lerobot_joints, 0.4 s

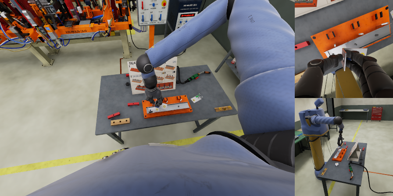R joints 98 23 -122 129 -73 -8 -52, 499 -127 148, -4 -18 -98, -42 -89 18, 0, tips 0 -13 175, 15 7 177, -15 7 177. Torso joints 862. Base. Head -8 58. Camera 126 -14 843, 52 -7 -85, -14 -99 0
{"j1.pos": 97.6, "j2.pos": 23.4, "j3.pos": -121.7, "j4.pos": 129.3, "j5.pos": -73.0, "j6.pos": -7.7, "j7.pos": -52.3, "grip.pos": 0, "thumb_x.pos": 0.0, "thumb_y.pos": -12.9, "thumb_z.pos": 175.1, "index_x.pos": 15.2, "index_y.pos": 7.1, "index_z.pos": 176.8, "middle_x.pos": -15.2, "middle_y.pos": 7.1, "middle_z.pos": 176.7, "t1.pos": 862.4, "forward.pos": 0.0, "left.pos": 0.0, "turn_left.pos": 0.0, "pan.pos": -7.9, "tilt.pos": 58.1}

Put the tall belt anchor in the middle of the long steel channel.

{"j1.pos": 98.1, "j2.pos": 24.9, "j3.pos": -126.9, "j4.pos": 131.4, "j5.pos": -74.6, "j6.pos": -12.6, "j7.pos": -75.7, "grip.pos": 0, "thumb_x.pos": 0.0, "thumb_y.pos": 2.9, "thumb_z.pos": 167.7, "index_x.pos": 15.2, "index_y.pos": -5.9, "index_z.pos": 170.8, "middle_x.pos": -15.2, "middle_y.pos": -5.8, "middle_z.pos": 170.8, "t1.pos": 862.7, "forward.pos": 0.0, "left.pos": 0.0, "turn_left.pos": 0.0, "pan.pos": -7.9, "tilt.pos": 58.0}
